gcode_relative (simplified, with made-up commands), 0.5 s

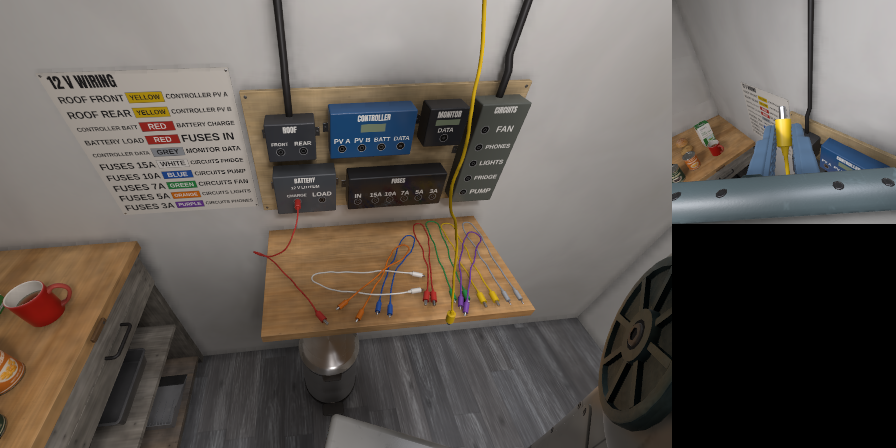R 441 141 1601, 40 89 -22, 91 -41 0, 15. Base. Head 15 43. Camera 3 171 1577, 71 18 -68, 25 -97 0

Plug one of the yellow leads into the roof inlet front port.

G91 G1 X0.0 Y-0.3 Z1.0 A0.0 B0.0 C0.0 S0.2
